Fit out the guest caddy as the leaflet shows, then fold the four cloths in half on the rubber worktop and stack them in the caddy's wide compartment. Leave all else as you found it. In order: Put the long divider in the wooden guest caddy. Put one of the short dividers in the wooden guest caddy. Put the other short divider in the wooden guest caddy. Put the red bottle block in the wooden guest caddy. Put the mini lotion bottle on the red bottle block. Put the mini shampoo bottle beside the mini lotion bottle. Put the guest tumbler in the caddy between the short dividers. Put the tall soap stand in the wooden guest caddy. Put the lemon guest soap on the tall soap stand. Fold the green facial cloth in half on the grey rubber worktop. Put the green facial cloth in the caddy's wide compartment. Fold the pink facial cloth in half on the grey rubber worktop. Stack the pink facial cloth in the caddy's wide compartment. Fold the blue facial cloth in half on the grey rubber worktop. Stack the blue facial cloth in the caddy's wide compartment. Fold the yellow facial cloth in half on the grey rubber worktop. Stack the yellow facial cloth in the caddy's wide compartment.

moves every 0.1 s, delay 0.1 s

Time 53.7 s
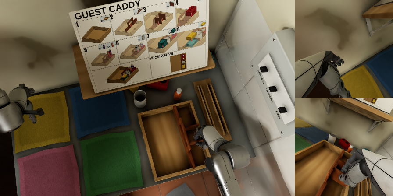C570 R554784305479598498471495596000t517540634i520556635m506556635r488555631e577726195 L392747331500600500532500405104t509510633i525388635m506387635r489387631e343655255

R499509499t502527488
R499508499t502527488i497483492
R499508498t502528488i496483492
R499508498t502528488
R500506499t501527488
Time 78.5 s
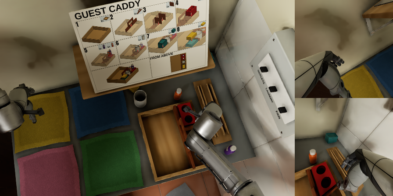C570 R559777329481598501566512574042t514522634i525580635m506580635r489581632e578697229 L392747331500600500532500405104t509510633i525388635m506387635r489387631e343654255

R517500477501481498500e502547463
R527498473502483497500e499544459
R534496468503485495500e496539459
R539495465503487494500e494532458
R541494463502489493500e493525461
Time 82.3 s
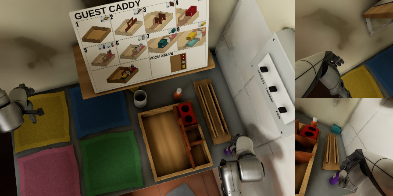C570 R592787298500600500528500596025t515529634i525570635m506572635r489572632e571738186 L392747331500600500532500405104t509510633i525388635m506387635r489387631e343655255

Rt501505500i500496500m500495500r500494500
Rt500500499r500496500
Ri500496500m500500499
Rt501505499i499500500m500498499r500497499
Rt501513497i499498499m500496499r500497500
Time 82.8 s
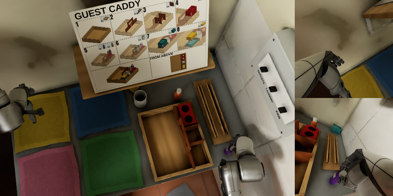C570 R592787298500600500528500596017t516532634i525565635m506566635r489564632e571738186 L392747331500600500532500405104t509510633i525388635m506387635r489387631e343655255

Rt502516496i499496498
Rt501513497m500495498
Rt501511497i499493498m500494498
Rt501511497
Rt501511497
Rt501511497
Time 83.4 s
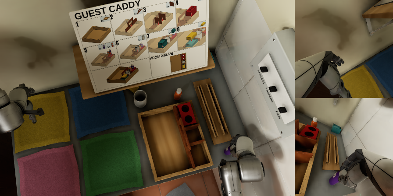C570 R592787297500600500528500596014t516536634i524566635m506567636r489561632e571738186 L392747331500600500532500405104t509510633i525388635m506387635r489387631e343655255

R499497499t501511497m500494497
R499491499t500511497i500494498
R499484499t500511497
R499477498t500511497
R499473498t500512496
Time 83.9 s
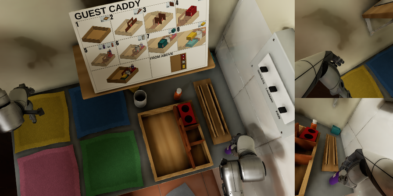C570 R592781298500600500528500596014t516536634i525566635m506566635r489561632e572735185 L392747331500600500532500405104t509510633i525388635m506387635r489387631e343655255

R497473503500499500500t501514496i498494498m500494498
R493477508500498500500t501516495i498493498
R489480515500498500500t501516495i498492498m500493498
R485480521t501516495i499491497m500493497
R482482524500498500500t501515495
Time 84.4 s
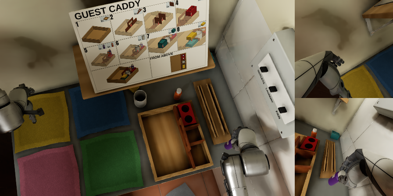C570 R588770303500600500526500597013t516536634i525566635m506566636r489561632e575731189 L392747331500600500532500405104t509510633i525388635m506387635r489387631e343655255

R480485526t501516495
R479489525501498500500t501516495
R479492524t501516495
R479495521500498500500t500511497i499495498m500494498
R479497519500497500500t500511497
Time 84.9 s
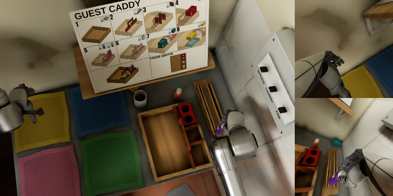C570 R577764318500600500522500598013t516536634i525566635m507566635r489561632e577727206 L392747331500600500532500405104t509510633i525388635m506387635r489387631e343654255

R478498518501497500500t500511497
R476498517501498500500t500511497
R474498517500497500500t500512496
R473498517500497500500t500512496
R472499516501497500500t500514496i499493498
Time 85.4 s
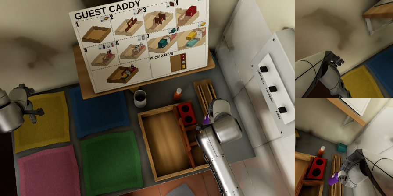C570 R563764329500600499517501599014t516536634i525566635m507566636r489561632e576727218 L392747331500600500532500405104t509510633i525388635m506387635r489387631e343654255

R472499515501497501500t500515495i499492498m500493497
R474499515500497501500t501516495
R475499515500497500500t500516495
R476499515t500516495i498492497
R478501514501498500500t500516495e493501522
